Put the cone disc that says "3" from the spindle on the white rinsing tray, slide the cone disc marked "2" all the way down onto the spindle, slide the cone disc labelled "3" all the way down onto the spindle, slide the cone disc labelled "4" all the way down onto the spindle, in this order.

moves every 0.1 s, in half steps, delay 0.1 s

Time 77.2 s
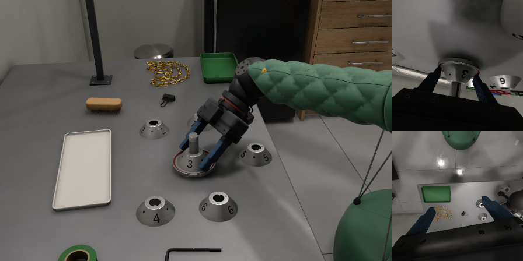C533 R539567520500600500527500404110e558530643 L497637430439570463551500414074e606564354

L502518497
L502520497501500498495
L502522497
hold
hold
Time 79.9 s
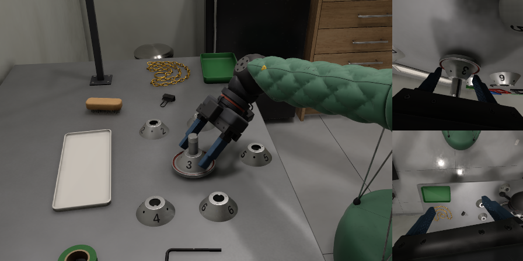C533 R539567520500600500527500404110e558530643 L497635430439571464551500414072e607564354

L504510498
L504514498
L503516500
L501520498e490510507
R501498498 L501520498
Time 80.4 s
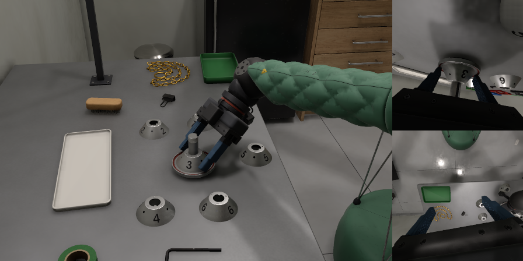C533 R539567520500600500527500404110e558530643 L497637429439570464551500414074e606565354

L501520498
hold
hold
L501522498
L501524498
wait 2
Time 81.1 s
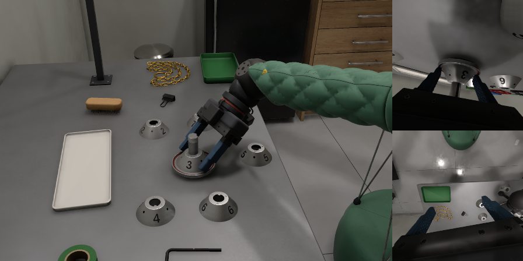C533 R539567520500600500527500404110e558531643 L497637429438569463551500414074e606565354

hold
L501524498502500497496
hold
L501522498
hold
hold
L501520498
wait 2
L501512498
L501504498
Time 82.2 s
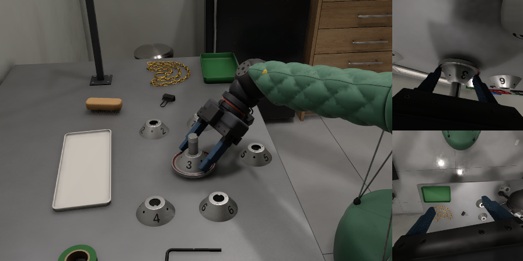C533 R539567520500600500527500404110e558531643 L497637429438569463551500414074e606565354

L501492498
L501478498
L503468500
L506466499500500500497e496486502
L504474498
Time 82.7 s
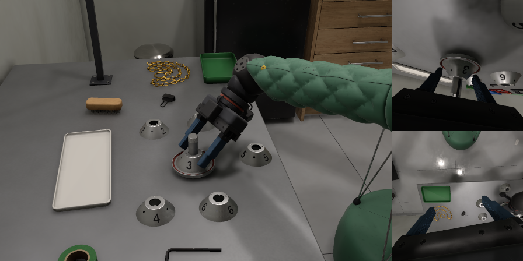C533 R539567520500600500527500404110e558530643 L497634429439571464551500414070e607562354

hold
L503502500500500500503
hold
hold
hold
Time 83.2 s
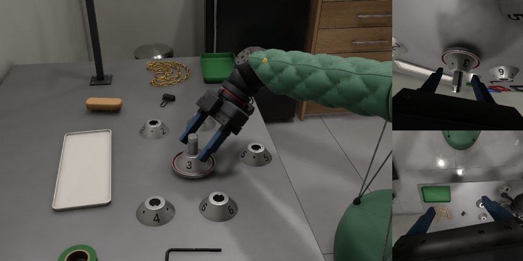C533 R539567520500600500527500404110e558529643 L497631429439571464551500414070e607561354

L502500497500492500503
L501506496500484500500
L500510497500478500500
L501510498500480500500
L501510498500486500500
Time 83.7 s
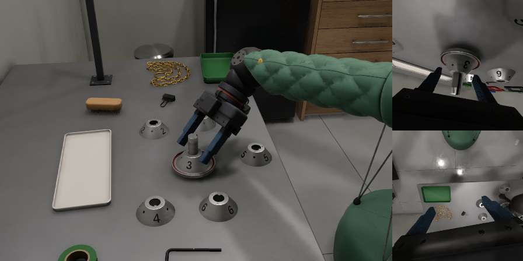C533 R539567520500600500527500404110e558529643 L496633429444571457561500421073e603563357

L502510497
L503506500
hold
hold
hold
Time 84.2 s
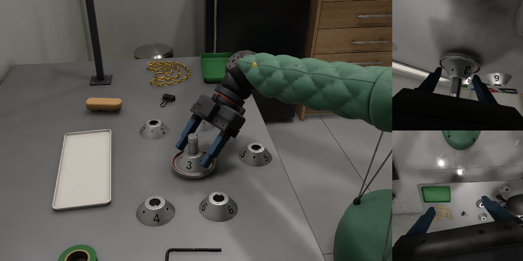C533 R539567520500600500527500404110e558529644 L496635429446571455564500423073e603565358

hold
hold
L503498500
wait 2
L503500500
L503504500
L504510498e491506509
L504514498
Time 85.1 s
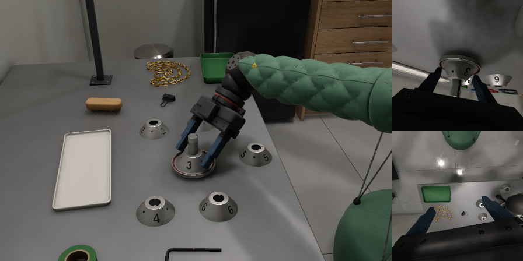C533 R539567520500600500527500404110e558529643 L497637429446571454564500423073e602565358

L501516498
L501520498
L501520498
hold
hold
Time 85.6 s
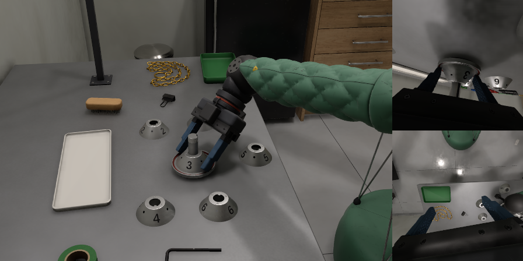C533 R539567520500600500527500404110e558530643 L497637429445570454564500423074e602565358

hold
hold
L501520498
L501522498502500497495
hold
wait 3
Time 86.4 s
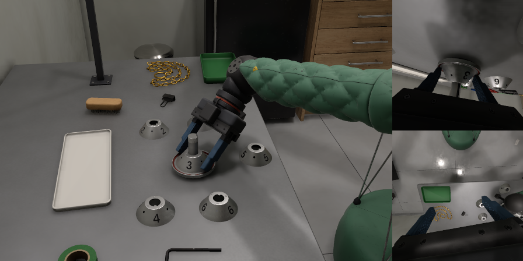C533 R539567520500600500527500404110e558530643 L497638429445569454564500423074e602566358

hold
L501518498
L501512498
L501502498
L501488498
L502474497
L504464498e497488500
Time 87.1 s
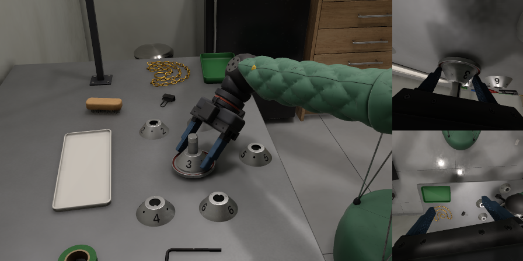C533 R538567520500600500527500404110e558530643 L496636429446571455564500423073e603565358

Re495502494 L504464501e498486503
L503478500e495496504
Re493508493 L503492500e495504504
hold
hold
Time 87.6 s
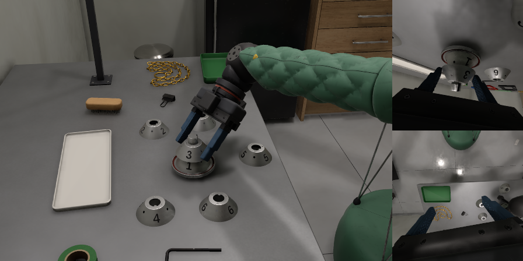C533 R539567520500600500527500404110e558530643 L497631429446571455564500423073e603562358

L501482498
L504466498
L504448498
L498440499e497476505
L482434495500502500500e495470507
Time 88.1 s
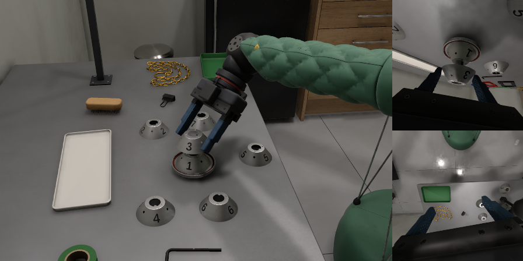C533 R539567520500600500527500404110e558529643 L496620429446571455564500423073e604557357

L461444492500504500500e487480515
L427470485500508500500e474500526
L399502483502510501500e466514535
L385518480500512503500e456526545
L383520479499514502500e457528548
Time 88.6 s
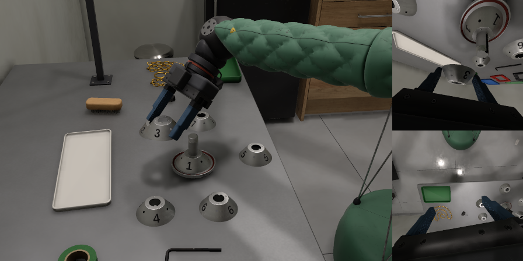C533 R539567520500600500527500404110e558530643 L475617425443571459559500419073e598556363

L386516478500514503500e453528553
L386518478500512503500e451534559
L396526481500512503500e453540560
L409544483499514502500e456548559
Re493506493 L436558487499512502500e467552547
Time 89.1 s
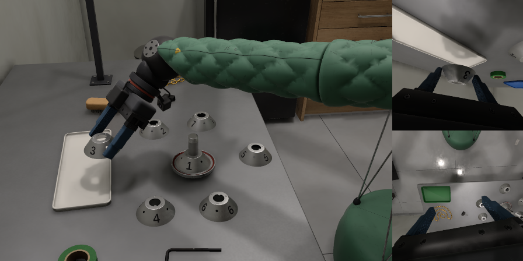C533 R539567520500600500527500404110e558530643 L446625420439571465549500413073e588562376

L463566493500510503500e473554538
L487558498500508503500
L498542499
L504522498500502500500
L504514498
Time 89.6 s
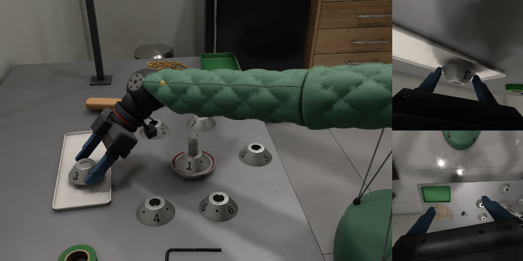C533 R539567520500600500527500404110e558530643 L441638419436571469544500410073e586570379

L503508500
hold
hold
hold
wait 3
L504496498
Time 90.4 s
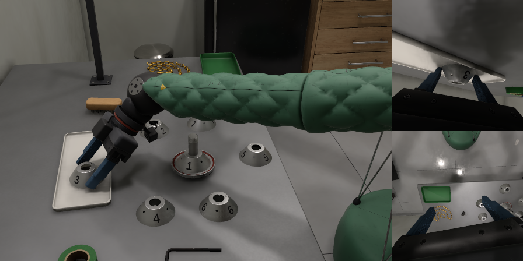C533 R539567520500600500527500404110e558530643 L441640420437571469544500410073e586571379

hold
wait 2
L501496498500500500510
L501496498500500500508
L503496500
hold
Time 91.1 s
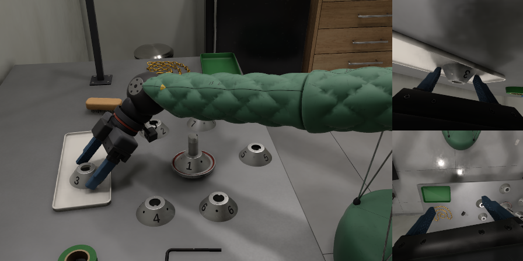C533 R539567520500600500527500404110e558530643 L441639419437571469544500410082e586571379

hold
hold
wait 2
L503476500
L503450500e493486510
L508422506e497468505
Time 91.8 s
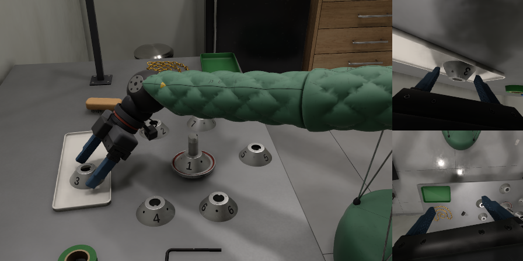C533 R539567520500600500527500404110e558530643 L441635419437571469544500410081e586568378

L513414516500504500500e495466504
Re493508493 L520428534498520489500e498468503
L527454548496538478500
L534482559495548472500
L542494566495552469500
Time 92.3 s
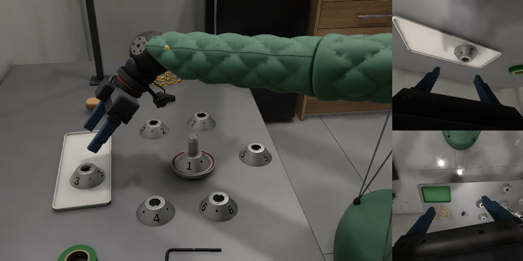C533 R539567520500600500527500404110e558530643 L446621429440578481522493403081e588559376

L547502572494554467500
L549502576494556467500e482500526
L549504576495554469500e478504531
L550504575495554469500e475512536
L552506576494554467500e472516544
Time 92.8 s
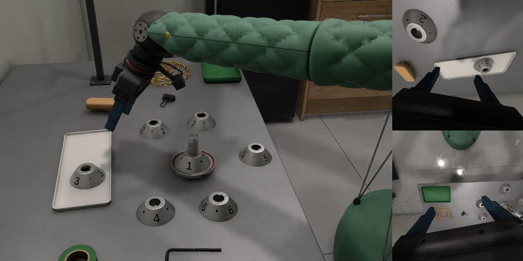C533 R539567520500600500527500404110e558530643 L460622451464593502464489407081e586557379

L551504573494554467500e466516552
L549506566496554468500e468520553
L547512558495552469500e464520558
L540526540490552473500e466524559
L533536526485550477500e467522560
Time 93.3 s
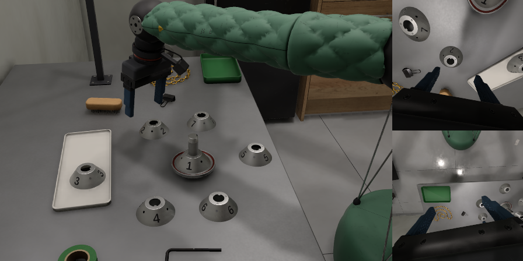C533 R539567520500600500527500404110e558529643 L470626465491599507426498432081e580558389

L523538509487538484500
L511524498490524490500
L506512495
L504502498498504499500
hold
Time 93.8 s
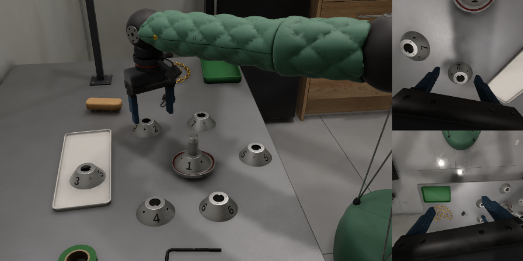C533 R539567520500600500527500404110e558530643 L473632466500600500414500449081e577561394

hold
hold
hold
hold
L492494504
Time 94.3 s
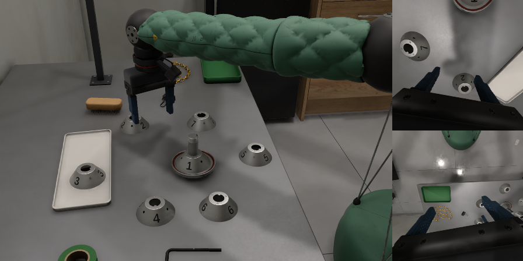C533 R539567520500600500527500404110e558530643 L473632467500600500414500449081e577561394

L478490511
L462494520
L452500523
L460502518
L478500511
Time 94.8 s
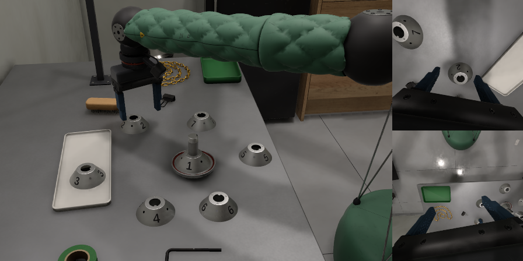C533 R539567520500600500527500404110e558530643 L463632471501600500414501449081e572563406

L490498503
hold
hold
hold
hold
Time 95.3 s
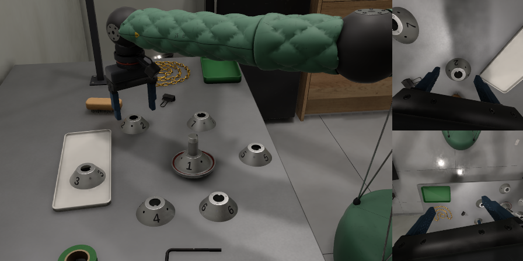C533 R539567520500600500527500404110e558529643 L462633472500600500414500449081e571563408

hold
L499510502500502500500e489512529
L495522504500504500500
L494530505500506500500
L498534503
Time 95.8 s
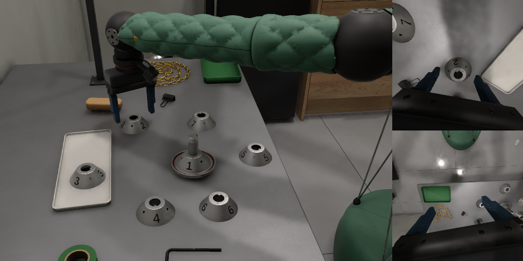C533 R539567520500600500527500404110e558529643 L460637473500600500413500451081e570565410

L500530500502502501500
L503522500
L504514498
L503512500
hold
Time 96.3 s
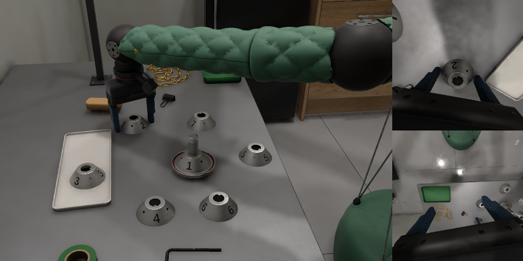C533 R539567520500600500527500404110e558529643 L460643473500600500412500452081e570568411

hold
hold
hold
L503508500501500498497
hold
hold
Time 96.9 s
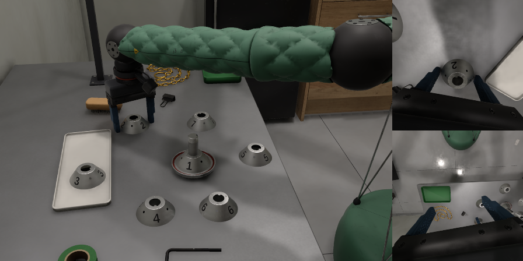C533 R539567520500600500527500404110e558530643 L460643473500600500412500452079e570569411

L504508501501500498497
hold
L504508501501500498497
hold
hold
